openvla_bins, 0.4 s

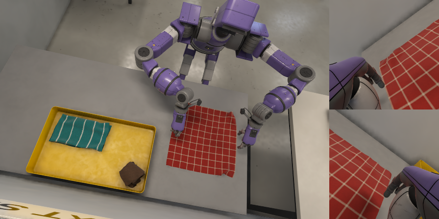R 69 103 1058, -12 36 93, -17 91 -37, 40, tips 15 9 125, 15 84 125, 6 44 74, -10 40 66. L 414 172 1076, -12 36 93, 17 -91 37, 40, tips 16 -9 125, 15 -84 125, 7 -43 75, -10 -40 66. Base. Camera 1882, 12 -36 -93

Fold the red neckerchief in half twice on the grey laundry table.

123 144 164 129 129 130 88 128 132 128 128 125 128 127 128 128 128 128 128 121 145 163 130 129 128 98 128 127 128 128 131 128 128 128 128 128 128 128 128 128 128
